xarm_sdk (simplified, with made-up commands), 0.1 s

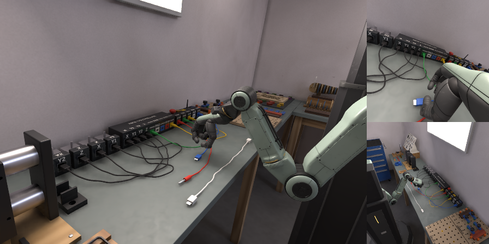R 176 -519 57, 16 -8 -98, -42 -91 1, 8, tips 22 37 129, 24 76 130, 8 52 89, -14 48 79. Base. Camera 888 -149 425, -79 -51 -33, -57 82 9
arm.set_servo_cartesian([176.5, -518.9, 56.9, 179.5, -10.2, -24.7])
arm.set_gripper_position(62)
arm.move_thumb(21.8, 36.7, 128.5)
arm.move_index(23.7, 76.0, 130.2)
arm.move_middle(8.3, 52.3, 89.5)
arm.move_ring(-13.5, 48.1, 79.3)
base.move(0.0, 0.0, 0.0)

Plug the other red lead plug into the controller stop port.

arm.set_servo_cartesian([210.8, -488.8, 57.9, 180.1, -11.6, -15.3])
arm.set_gripper_position(58)
arm.move_thumb(21.3, 37.3, 128.4)
arm.move_index(23.7, 75.9, 130.2)
arm.move_middle(8.2, 52.4, 89.6)
arm.move_ring(-13.6, 48.1, 79.4)
base.move(0.1, 0.0, 0.0)
